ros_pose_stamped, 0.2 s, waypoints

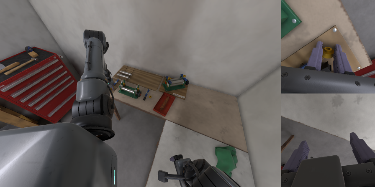R 319 24 243, 0 0 -100, 0 -100 0, 94. L -39 736 20, 0 0 -100, -98 -21 0, 27. Base. Head 82 52. Camera 171 74 754, 9 61 -79, 99 -14 0
right_pose: {position: {x: 0.3195, y: 0.0240, z: 0.2430}, orientation: {x: 1.000, y: 0.000, z: 0.000, w: 0.000}}
right_gripper: {position: 0.0940}
left_pose: {position: {x: -0.0390, y: 0.7358, z: 0.0204}, orientation: {x: 0.778, y: -0.628, z: 0.000, w: 0.003}}
left_gripper: {position: 0.0266}
base: {forward: 0.0000, left: 0.0000, turn_left: 0.000}
head: {pan: 1.426, tilt: 0.912}

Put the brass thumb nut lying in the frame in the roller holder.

right_pose: {position: {x: 0.3195, y: 0.0240, z: 0.2429}, orientation: {x: 1.000, y: 0.000, z: 0.000, w: 0.000}}
left_pose: {position: {x: -0.0388, y: 0.7356, z: 0.0204}, orientation: {x: 0.778, y: -0.628, z: 0.001, w: 0.003}}
left_gripper: {position: 0.0416}
head: {pan: 1.424, tilt: 0.912}
